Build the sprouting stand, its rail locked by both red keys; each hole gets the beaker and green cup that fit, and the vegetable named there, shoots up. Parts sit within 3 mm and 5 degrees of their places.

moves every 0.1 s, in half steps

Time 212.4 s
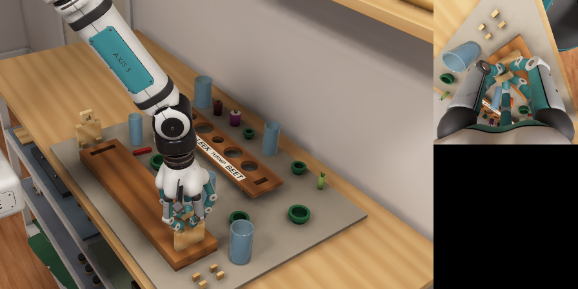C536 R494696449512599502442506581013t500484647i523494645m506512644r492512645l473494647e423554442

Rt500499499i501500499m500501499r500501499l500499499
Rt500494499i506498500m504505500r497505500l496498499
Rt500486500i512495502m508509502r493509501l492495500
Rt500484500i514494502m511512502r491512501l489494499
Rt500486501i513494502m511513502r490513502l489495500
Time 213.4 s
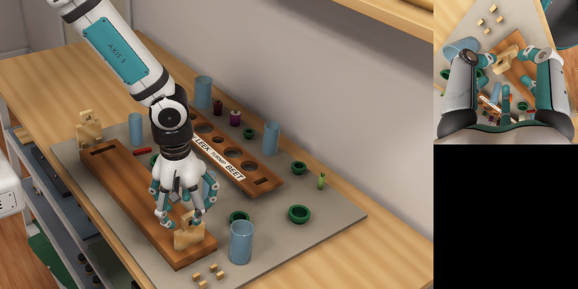C536 R491692453512599502442506581063t500460647i544486647m523532647r477532647l457486646e419552443

R437484585500500502500i498501500l502501500
R428490598500500504500l503501500
R423494605501500506500t500510498i497501500l503501500
R423494607i497501500l503501500
R423494605500500504500i497501500
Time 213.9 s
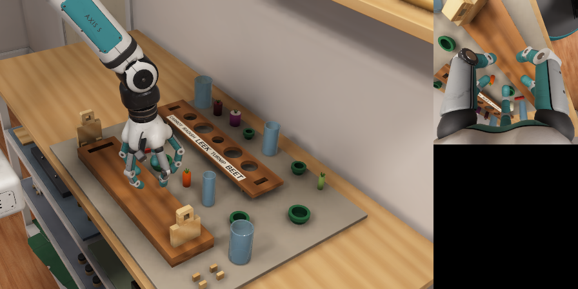C536 R471690481510600501442505581064t500460647i541487647m523533647r477532646l461487646e408549451

R423494603501500506500i497501500
R425494603501500508500t500499500
R425496605
R427496604503502506500
R425494605501502508500
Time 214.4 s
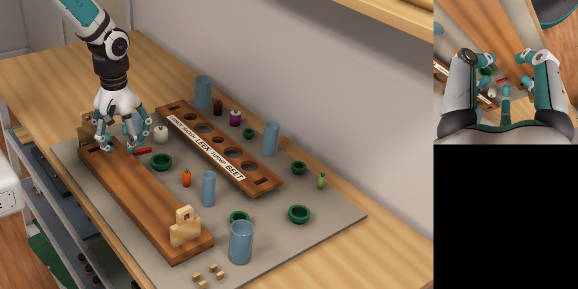C536 R450688509505600500442503582065t500459647i538488647m523533647r477532646l462488646e402549459

R425494605
R425494605501500506500
R425494603
R427494602503500506500
R430498596503500506500
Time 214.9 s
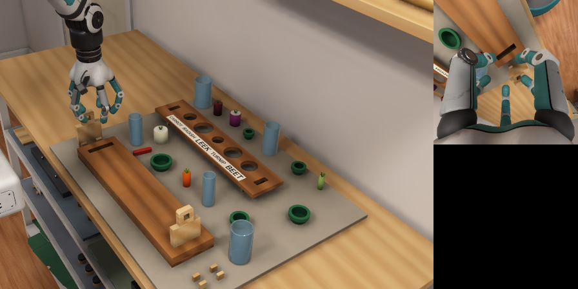C536 R429687538502600499442501582065t500459647i538488647m523533647r477532646l462488646e398552471

R441504585
R456512561500500504500
R477522531
R493522509
hold
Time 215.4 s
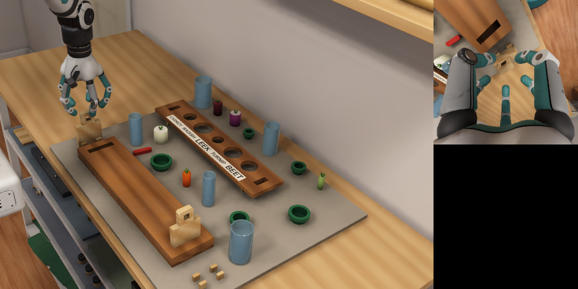C536 R421692549500600499442501582065t500459647i538488647m523533647r477532646l462488646e397557481

hold
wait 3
R502498496
hold
hold
hold
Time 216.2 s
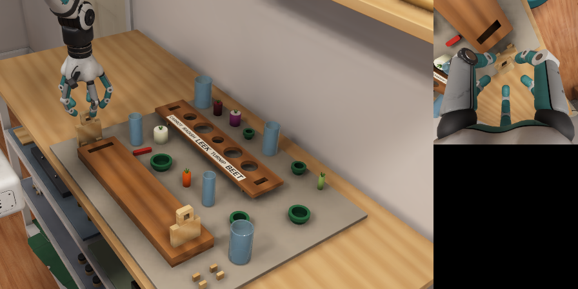C536 R421691549499600499442500582065t500459647i538488647m523533647r477532646l462488646e397557481

R500506496t500503500i497501500m498497500r502498500l502501500
R500514496502498500500t500505500i495502500m497495500r503496500l504501500
R500518496t500505500l504501500
R500516496502498498500t500505500i495502500m497495500r503496500l504501500
R500514496t500505500i495501500m497496500r503496500l504501500
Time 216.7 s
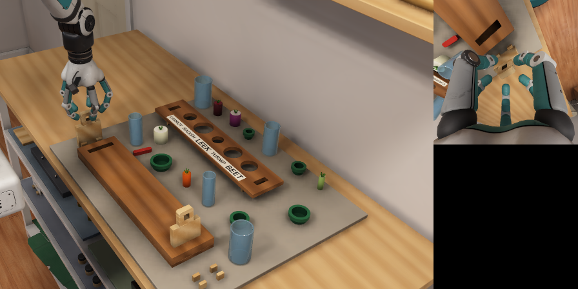C536 R421695549500600500441500581054t500465647i533489647m521528647r479529646l465489646e398558483

R498510496t500505500i495501500m497496500r503496500l504501500
Rt500505500i495501500m497496500r503496500l504501500
R500500496t500505500i495502500m497496500r503496500l504501500
R500500496t500505500i495502500m497496500r503496500l504502500
Rt500505500i495502500m497496500r503496500l504502500
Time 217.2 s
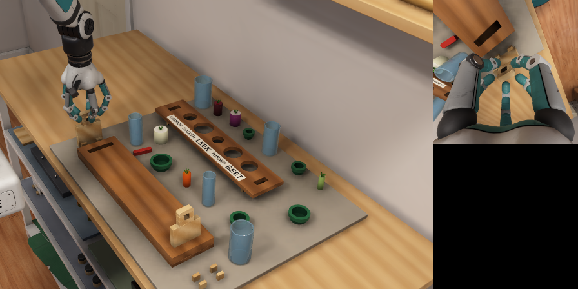C536 R421697549500600500441500581040t500472647i527491647m516522647r483523647l471490646e398558484

R500498498t500505500i495502500m497495500r503496500l504502500
Rt500505500i495502500m496495500r503496500l504501500
Rt500505500i495502500m496495500r503496500l504501500
Rt500505500i494502500m496495500r503496500l505501500
Rt500505500i499500499m499499499r503496500l501500500
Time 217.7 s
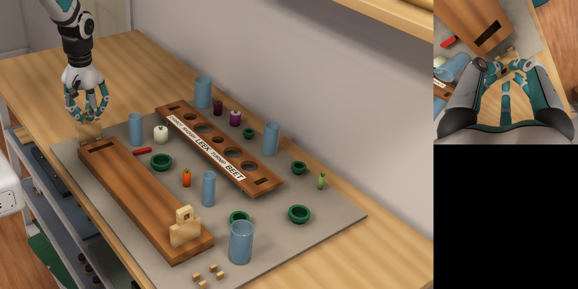C536 R421697549500600500441500581026t500480647i521493648m512517648r487518647l475492647e398558484

Rt500505500r503495500l500500499
Rt500505500r500499500
Rt500505499r499500499
Rt500505500l500501500
Rt500505500
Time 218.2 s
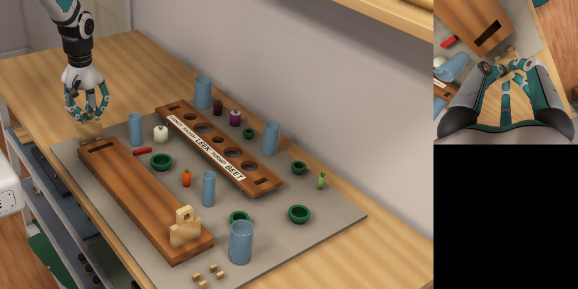C536 R421697549500600500441500581020t500487646i522492647m512517647r488517647l474491646e398558484

Rt500504500
Rt500503500
R500488496t500506496i490503495m495491495r506491495l510503496
R501476494t500513491i480507489m488482488r513482488l521507489
R514462480502500504500t500520485i472509481m483475480r518475480l529510482
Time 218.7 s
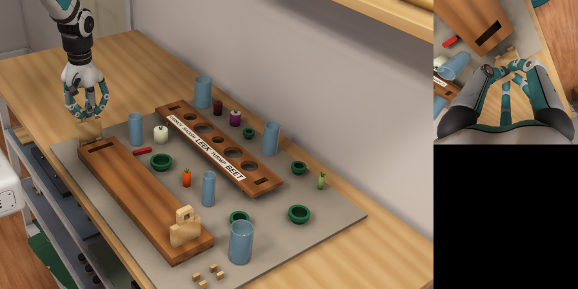C536 R421695549500600500441500581015t500491646i519493645m510516645r490516646l479491645e398557483

R528450463507500509500i475509483r515476481l522511485
R546452445512500517500t500516489i482509488m490478485r510477484l506509496
R557462432514500523500t500517489i481510487m490475483r511474482l505510496
R553480436513500523500t500516489i483510488m492476484r510475483l503510497
R543496449510500517500t500511493i489508493m496480490r506480489l497508501
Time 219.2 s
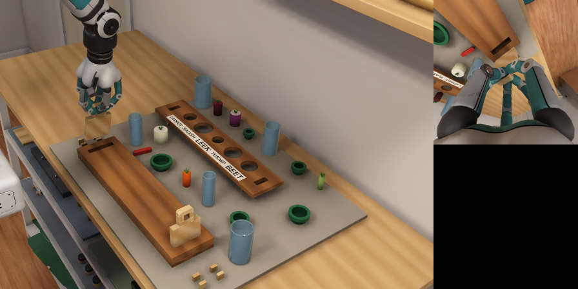C536 R433685535484598511443482580013t500492645i515493644m507516644r493516645l488493641e402552468

R525510469i489509493m497480489l497509500
R508516485t500513492r505480488
R501510494500500500500m497480489r505479488l498510499
R500502496t501513491i489510492
Rt501513491m497480489r505478488l498511500
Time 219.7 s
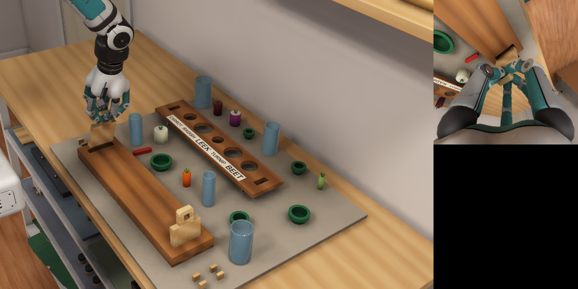C536 R437688531480597513444478580013t500491645i515494644m508515645r493517645l486493642e405552468

Rt501514491m498480489l497511500
Rt501514491i489506493r504478488l497512500
R502504498500502500500
R504510496500506500500
R502510496t501515490i489504493m498480489r503477487l498512498
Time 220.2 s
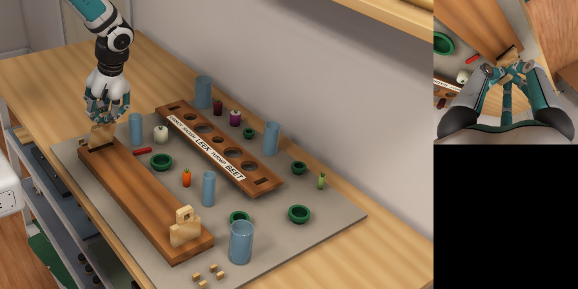C536 R437689531481597513445478581013t500491645i516497644m508514644r493517645l485493643e406553469

R500506498t501515491i489504494
Rt501515490l499512498
Rt501516489i488505493m498479488r503476486l499513498
Rt502516489
Rt502515490i489504494m499480489r501476487l499512499
Rt502515490
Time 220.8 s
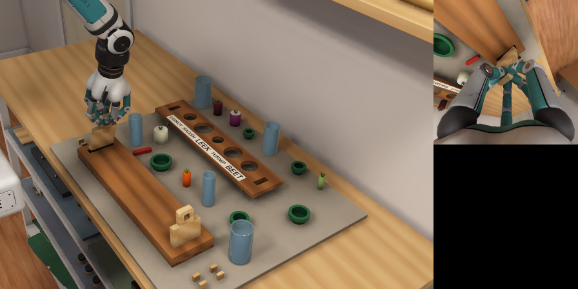C536 R437690531481597513446478581013t500491645i516497644m509513644r493516645l485493642e406553469

R500502496502504504500t502515490
R500508496503508510500t502516490m499480489
R500508496503508508500t502517489i488505493m498478488r501474486l499513498
R502506498t502519487i485506491m496476486r502472484l500515497
R502506498t502520486i482506488m495475483r504471481l503516495
